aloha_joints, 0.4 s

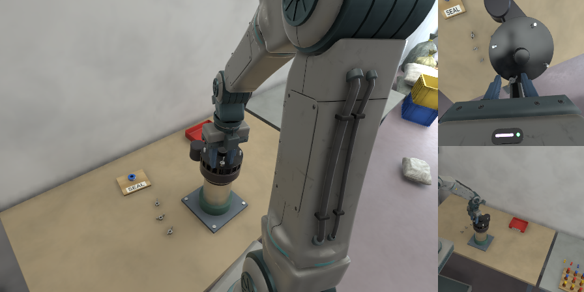R joints 32 9 -3 128 1 43 -10, 357 -207 1041, 0 1 -100, -43 -90 0, 41. Torso joints 579. Base. Camera 65 210 1529, 45 -61 -65, -75 -66 10
[0.567, 0.164, -0.047, 2.239, 0.014, 0.746, -0.176, 0.38, 0.579, 0.000, 0.000, 0.000]

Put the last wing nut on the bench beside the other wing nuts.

[0.572, 0.160, -0.050, 2.247, 0.014, 0.738, -0.183, 0.01, 0.579, 0.000, 0.000, 0.000]
